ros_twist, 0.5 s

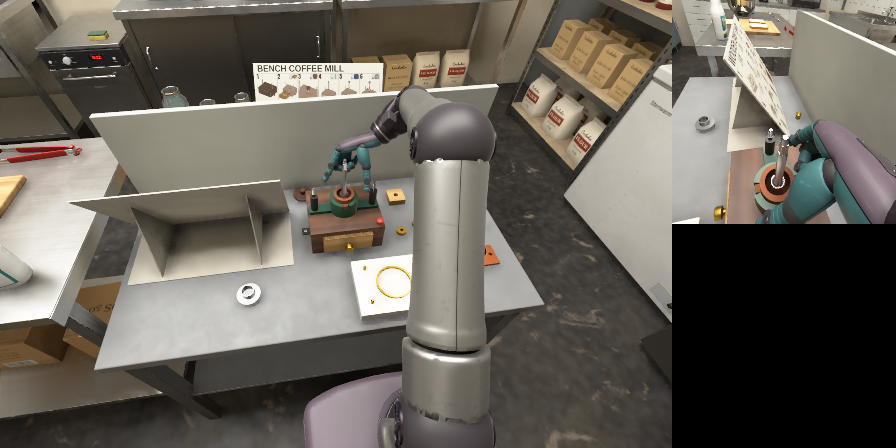R 601 27 938, -43 25 -87, 51 86 0, 67, tips 15 -11 123, 15 100 125, 6 43 74, -10 40 66, -21 39 59. Base. Head -9 50. Camera 19 141 1482, 63 -10 -77, -15 -99 0

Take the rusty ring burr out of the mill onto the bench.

twist: {linear: {x: 0.000, y: -0.001, z: -0.051}, angular: {x: 0.00, y: 0.01, z: 0.00}}
gripper: {position: 0.044}
thumb: {thumb_x: 0.000, thumb_y: 0.026, thumb_z: 0.003}
index: {index_x: 0.000, index_y: -0.027, index_z: 0.003}
middle: {middle_x: 0.000, middle_y: 0.000, middle_z: 0.000}
ring: {ring_x: 0.000, ring_y: 0.000, ring_z: -0.002}
little: {little_x: 0.000, little_y: 0.000, little_z: 0.000}
cmd_vel: {linear: {x: 0.000, y: 0.000}, angular: {z: 0.000}}
head: {pan: 0.00, tilt: 0.00}
